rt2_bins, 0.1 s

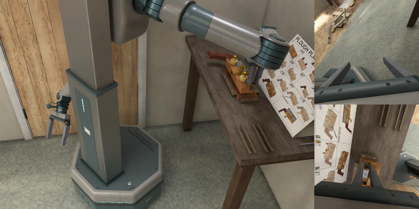R 443 -510 899, 0 0 -100, -85 53 0, 20. L -256 251 392, -56 -31 -77, -17 95 -26, 128. Base. Camera -753 -1030 1845, 53 51 -67, 71 -70 3

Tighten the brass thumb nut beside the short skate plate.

0 128 128 128 128 128 128 254 128 128 128 128 128 128 0 128 128 128
